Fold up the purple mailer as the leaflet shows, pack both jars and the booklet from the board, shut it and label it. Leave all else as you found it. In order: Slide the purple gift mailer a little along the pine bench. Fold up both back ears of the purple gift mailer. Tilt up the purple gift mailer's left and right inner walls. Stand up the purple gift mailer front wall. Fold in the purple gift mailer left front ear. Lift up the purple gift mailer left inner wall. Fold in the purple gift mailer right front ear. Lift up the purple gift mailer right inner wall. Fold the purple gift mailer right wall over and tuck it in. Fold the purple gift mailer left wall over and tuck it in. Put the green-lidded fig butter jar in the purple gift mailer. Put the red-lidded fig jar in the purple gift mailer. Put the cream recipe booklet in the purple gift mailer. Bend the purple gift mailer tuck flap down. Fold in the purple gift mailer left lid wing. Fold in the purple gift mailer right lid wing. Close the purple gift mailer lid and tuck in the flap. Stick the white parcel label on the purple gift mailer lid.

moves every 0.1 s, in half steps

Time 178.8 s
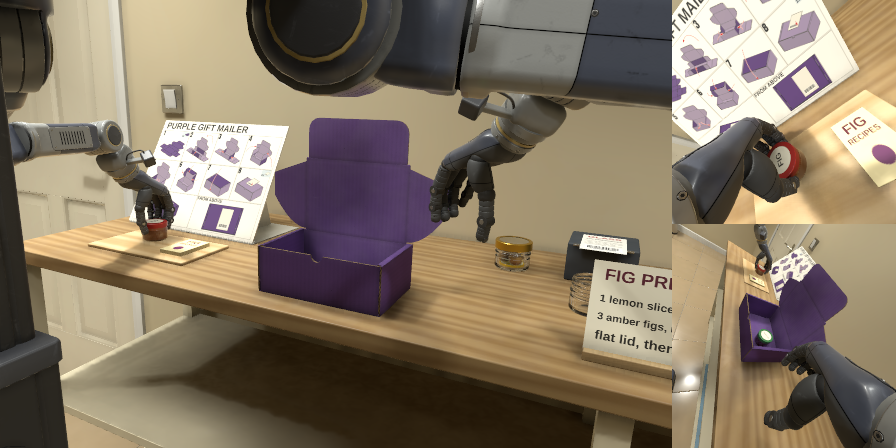C513 R545539424496600508453491588073t515503625i521591626m504591625r487591621l473592608e571492321 L398571536500600500455500411047t515482624i521421626m504420625r487427622l473424609e359519441

L500444498
L500418498
L501410498e486458511
L505414495e486456511
L511424487e490464509
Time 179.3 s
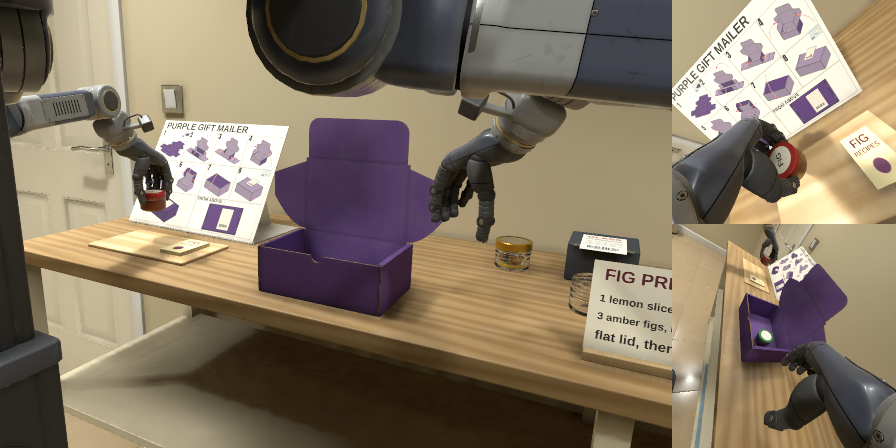C513 R545539424496600508453491588073t515503625i521591626m504591625r487591621l473592608e571492321 L399551536500600500455500411047t515482624i522421626m504420625r487427622l473424609e356511442

L521440477e490474502
L537456465
L552472451
L566486439
L572496432e496506493
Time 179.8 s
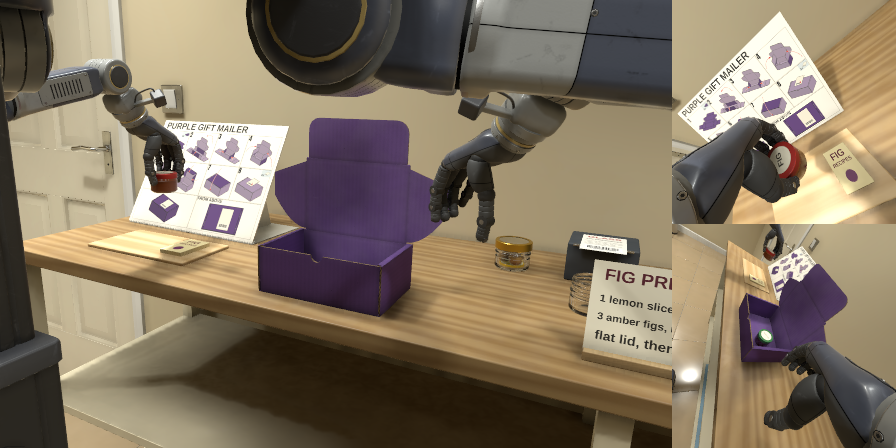C513 R545539424496600508453491588073t515503625i521591626m504591625r487591621l473592608e571492321 L410541526500600500455500411047t515482624i522421626m504420625r487427622l473424609e353508441

L574498429e500502498
L574498429e505502505
L576498431
L576498431
L574498431
